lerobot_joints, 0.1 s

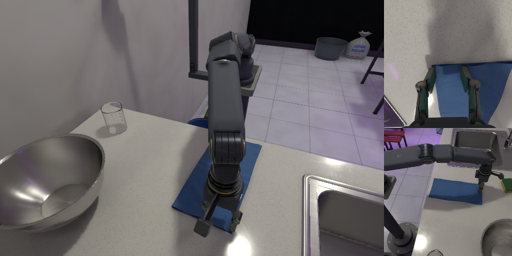R joints 1 70 29 42 -27 72 23, 701 100 926, 0 3 -100, -8 -100 -3, 49. Camera 964 140 1413, -72 -30 -63, -38 93 -1
{"j1.pos": 0.7, "j2.pos": 69.8, "j3.pos": 29.1, "j4.pos": 42.2, "j5.pos": -26.9, "j6.pos": 72.2, "j7.pos": 23.4, "grip.pos": 51}

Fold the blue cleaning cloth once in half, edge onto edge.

{"j1.pos": 0.6, "j2.pos": 70.1, "j3.pos": 29.1, "j4.pos": 41.9, "j5.pos": -26.9, "j6.pos": 72.1, "j7.pos": 23.3, "grip.pos": 51}
